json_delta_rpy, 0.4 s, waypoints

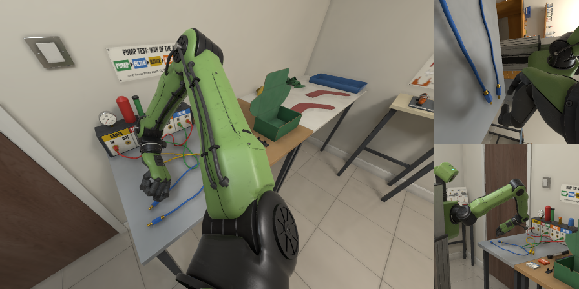R 364 -224 50, 14 72 -68, -98 22 2, 13, tips 17 27 107, 18 67 108, 6 44 74, -10 40 66. Base. Head -69 40. Camera 81 -79 470, 28 -71 -64, -93 -36 0

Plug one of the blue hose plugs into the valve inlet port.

{"arm": {"position": {"x": -3.5, "y": -8.4, "z": -49.1}, "rotation": {"roll": -0.4, "pitch": -0.8, "yaw": 2.1}, "thumb": {"thumb_x": -0.3, "thumb_y": -0.2, "thumb_z": 0.1}, "index": {"index_x": 0.0, "index_y": -0.2, "index_z": -0.1}, "middle": {"middle_x": 0.5, "middle_y": 0.1, "middle_z": 0.6}, "ring": {"ring_x": 0.0, "ring_y": 0.0, "ring_z": 0.1}}, "base": {"forward": 0.1, "left": 0.0, "turn_left": 0.0}}
